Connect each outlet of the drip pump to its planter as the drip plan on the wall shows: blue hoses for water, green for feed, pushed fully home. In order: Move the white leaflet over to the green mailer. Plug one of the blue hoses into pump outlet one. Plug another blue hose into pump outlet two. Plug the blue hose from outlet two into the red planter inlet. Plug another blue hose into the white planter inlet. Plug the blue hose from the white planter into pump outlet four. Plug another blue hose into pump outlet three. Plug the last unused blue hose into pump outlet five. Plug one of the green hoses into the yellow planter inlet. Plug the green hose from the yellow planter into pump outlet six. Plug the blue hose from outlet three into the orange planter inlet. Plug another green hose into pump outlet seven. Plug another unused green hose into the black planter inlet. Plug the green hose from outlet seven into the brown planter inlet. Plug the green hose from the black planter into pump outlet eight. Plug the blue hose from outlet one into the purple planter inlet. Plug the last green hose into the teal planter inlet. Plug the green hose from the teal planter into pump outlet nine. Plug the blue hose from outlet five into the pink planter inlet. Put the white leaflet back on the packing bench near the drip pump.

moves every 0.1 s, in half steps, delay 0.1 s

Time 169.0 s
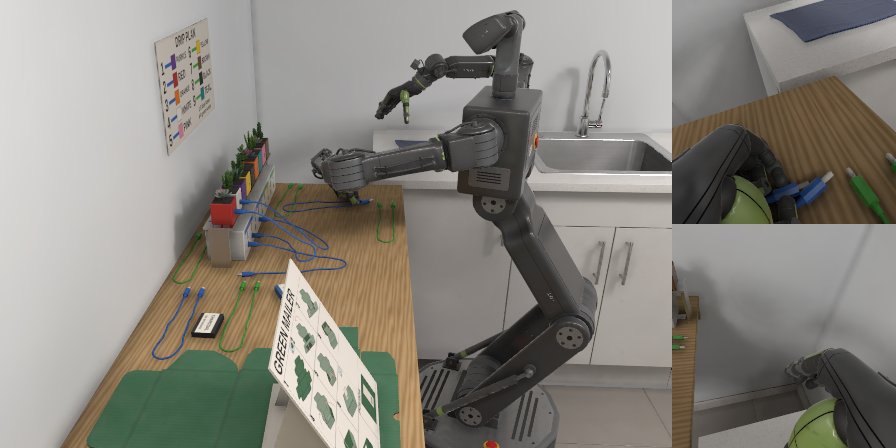C525 R550646779473591468423500564096t515488623i521606624m504606625r487607622l472604602e657608794 L519696708543590497495500400002t518467606i519444608m506457573r490460565l479461559e509636613

L501500498i502511494m500500497r500500497
L501488498t500490496m501500497r500500497l500500498
L500472498500498500500t500490495m501500497l500500498
L493448496500486500500t500491495i502511494m500500497r500500497l500499498
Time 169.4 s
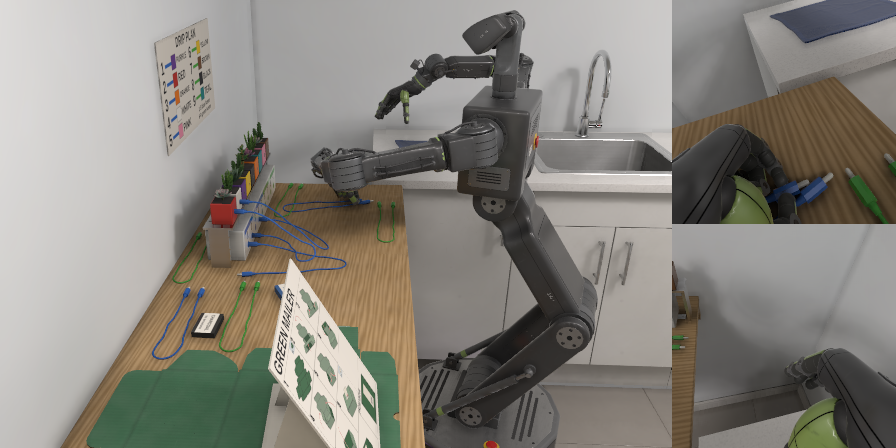C525 R550646779474591468423500564096t515488623i521606624m504606625r487607622l472604602e657608794 L519694708543590497495499400001t518466606i519444608m507457569r490460561l479461555e509634613

L487426489500474500500t500495497i502508496m500500497r500500497l501499498
L482408484500462502500t500496498i501507497m500500497l500499498e501430452
L479400480502452500500m500500497r500499497l500499498e507420449
L479398480502450500500t500495497i501507496m500499498e513418450
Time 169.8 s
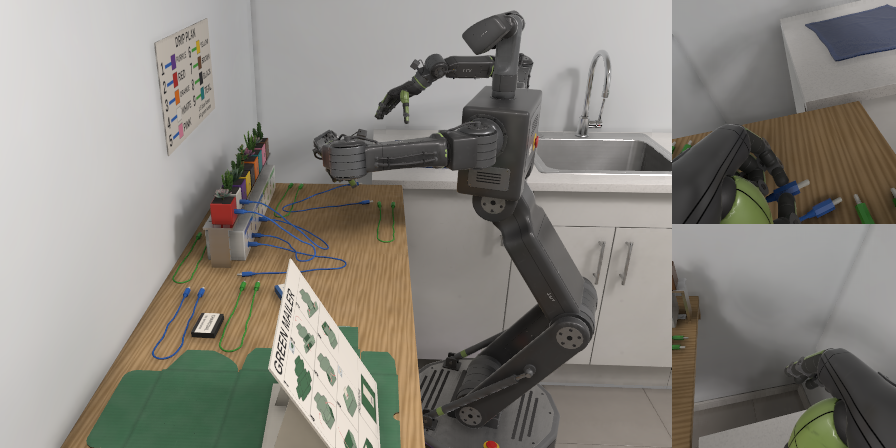C525 R550646779473591468423500564096t515488623i521606624m504606625r487607622l472604602e658608794 L515676706542590509522500403001t518466607i518444609m507457565r491459558l479459553e509621603

L479402480500450500500t500494496i502508495m500499498l500499499e518418455
L482416477500448498500t500493496i502509494m500499499r499499499l500499499
L484426475500446498500t501492496i502510494m500499499
L488438474500448500500t501491495i502511493r499498499
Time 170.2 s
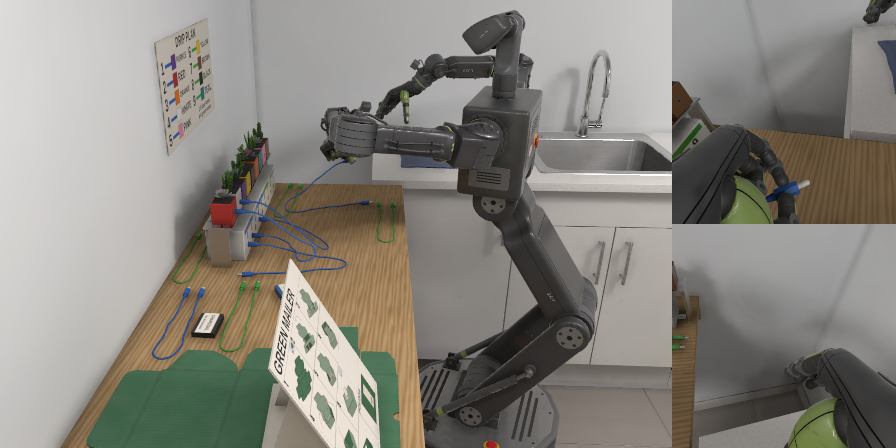C525 R550646779474591468423500564096t515488623i521606624m504606625r487607622l472604602e657608794 L510657702535590524558500418001t518466607i519444609m507455563r490458556l478458551e514604594

L490442474500448500500t501489494i502512492
L490444474500446500500
L490444474500446500500e522454489
L492444473500448498500e521454495
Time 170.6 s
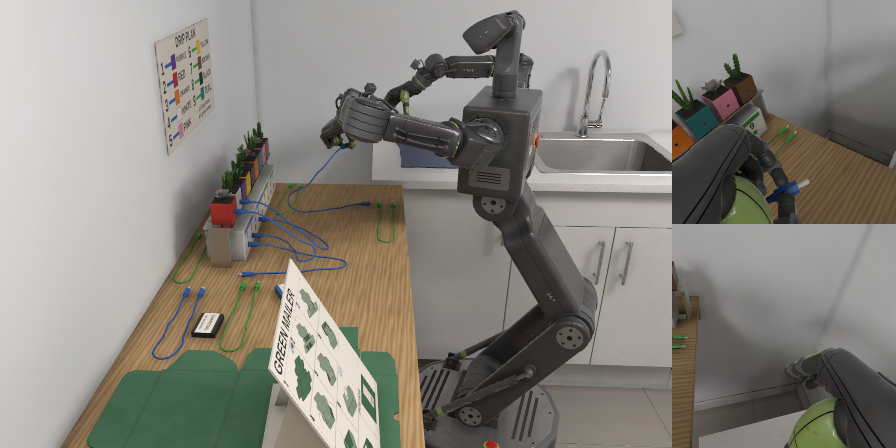C525 R550646779474591468423500564096t515488623i521606624m504606625r487607622l472604602e657608794 L507645697522591536585500447001t518466607i518445609m507455563r490457556l478458551e519594589

L492446473500448498500e519458502
L492452473500448500500e516460507
L491460469500448500500e515462511
L491476461500448500500e514468509
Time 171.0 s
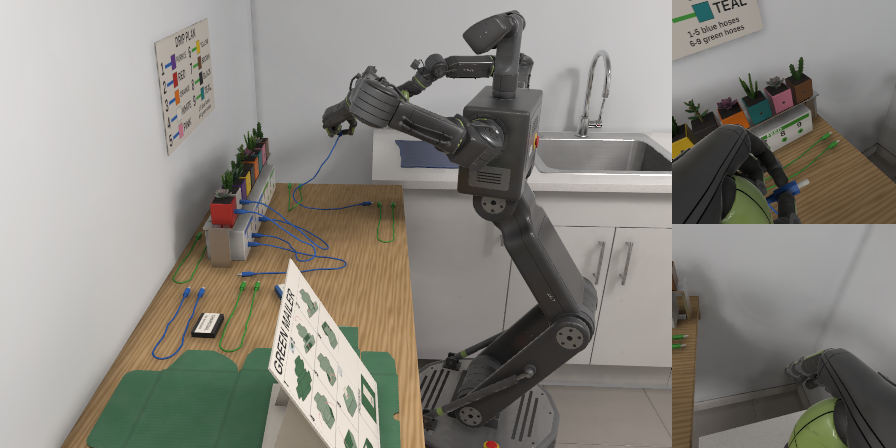C525 R550646779473591468423500564096t515488623i521606624m504606625r487607622l472604602e657608794 L504635692507590542599500484001t518466607i518445609m507455563r490457556l478458551e523586590

L489494451500448500500
L489512443500448498500
L488528437500446498500
L487536433498446500500
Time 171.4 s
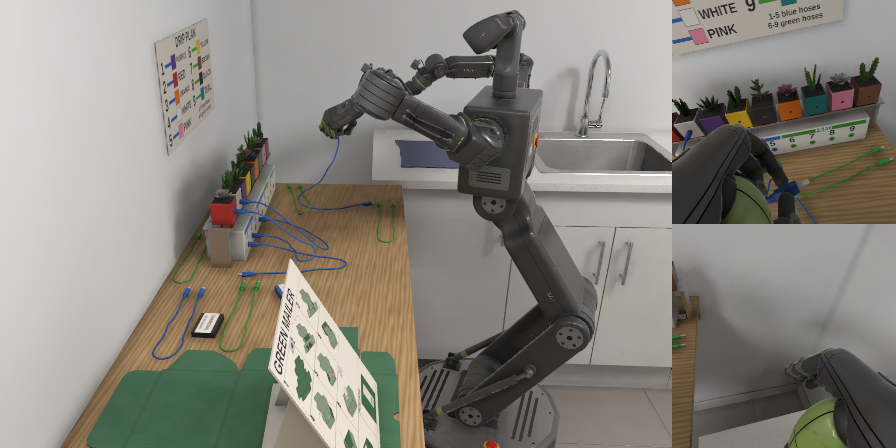C525 R550646779473591468423500564096t515488623i521606624m504606625r487607622l472604602e657608794 L500637680490590542597500523001t518466607i518445609m507455563r490457556l478458551e525583590

L487538433498448500500e499498504
L485540434500448498500e497502505
L481546435501448498500e491510506
L470560441503450495500e483524506
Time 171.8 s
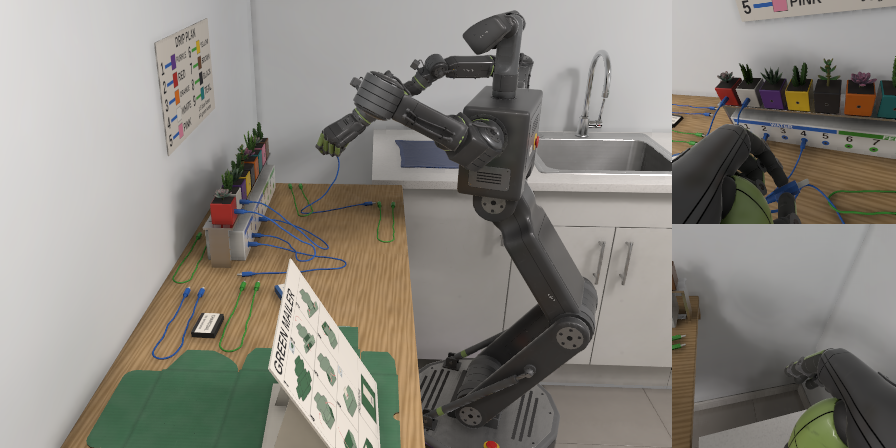C525 R550646779473591468423500564096t515488623i521606624m504606625r487607622l472604602e657608794 L496646666475590535581499559001t518466607i518445609m507455563r490457556l478458551e524584590

L457572448507454494500t500491495i502511493
L447580457509458494500t500495497i502508496e471562499
L444582462509462494500i500507496e470578493
L442584462511464493500e476578493
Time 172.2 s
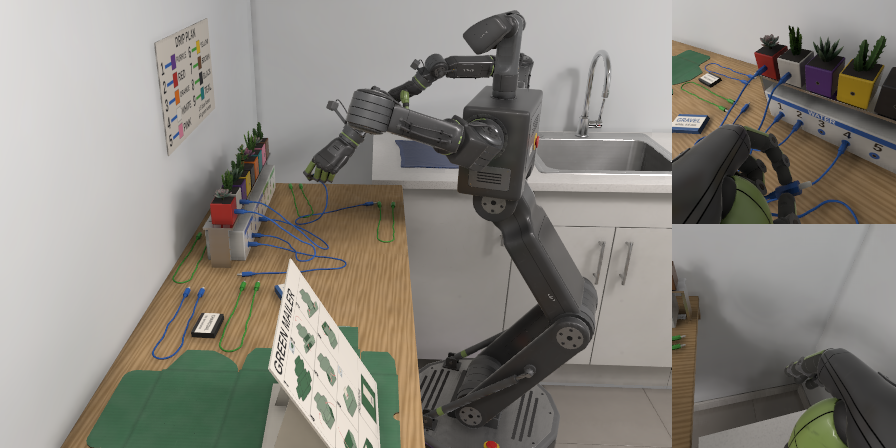C525 R550646779473591468423500564096t515488623i521606624m504606625r487607622l472604602e657608794 L485663657469590531558492581002t518466607i521444609m507455563r490457556l478458551e518597590

L444584464511464493500e482566494
L445582466511464493500t501494497i501508495e484566502
L443580468509466496500t501493496i501509494e486562503
L441566477507470496500t501492495i501510493e487542515
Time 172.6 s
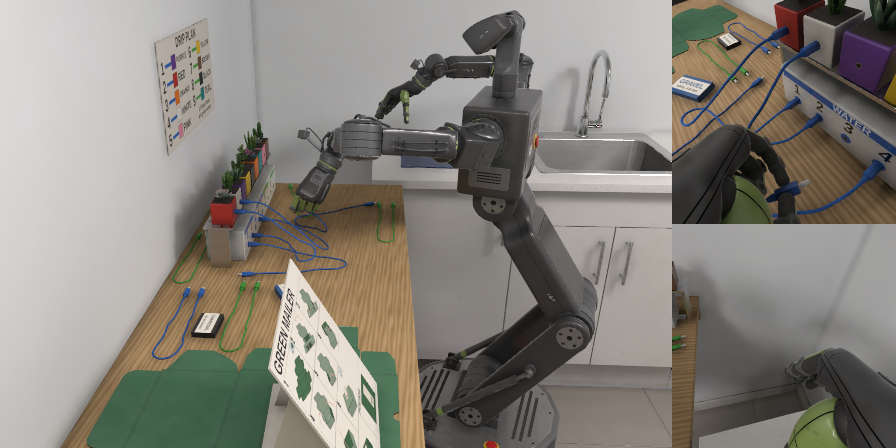C525 R550646779473591468423500564096t515488623i521606624m504606625r487607622l472604602e657608794 L472681649465589529534483593002t518466607i520444609m507455563r490457556l478458551e515611589

L440552487505474497500t501490495i501511493
L440536498504480499500t501489494i501512492
L445526500502484501500
L467512501i498513491
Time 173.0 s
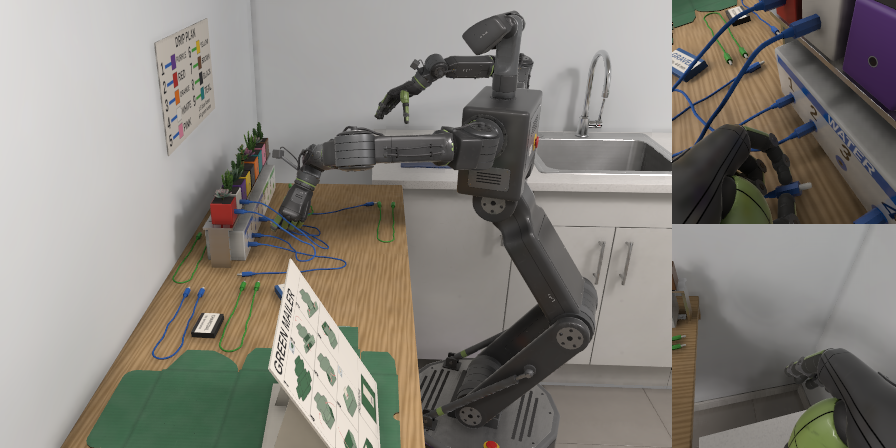C525 R550646779474591468423500564096t515488623i521606624m504606625r487607622l472604602e657609794 L458691648462589526518480596002t518466607i519444609m507455563r490457556l478458551e511617596

L492502500t502489494i502512492
Lt502491495i502511494
Lt501494497i501507496
Lt501496497i501506496
